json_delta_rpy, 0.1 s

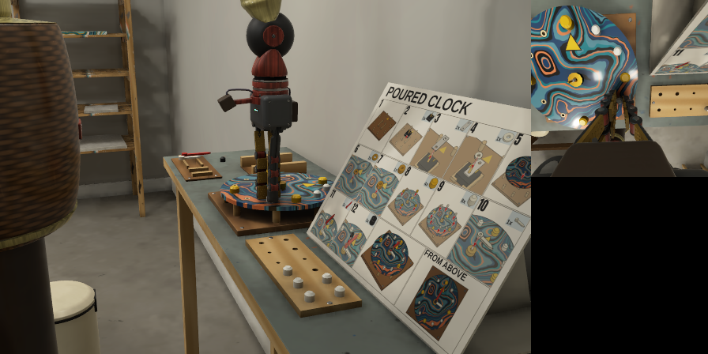R 527 -101 68, 0 0 -100, -1 -100 0, 11. Base. Camera 200 -1029 369, 31 91 -27, 95 -32 -1

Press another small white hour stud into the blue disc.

{"arm": {"position": {"x": -0.4, "y": 0.1, "z": -2.1}, "grip": 0.00}}
